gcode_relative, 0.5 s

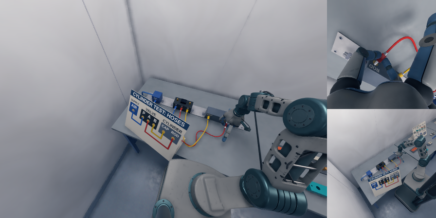R 493 -126 867, 7 -2 -100, 17 99 -1, 8, tips 0 -13 156, 126 0 136, 0 13 156, -126 0 136. Base. Camera 11 185 1544, 57 18 -80, 30 -96 0

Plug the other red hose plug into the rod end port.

G91 G1 X4.8 Y5.4 Z-11.8 A0.0 B-0.2 C2.8 S0.0
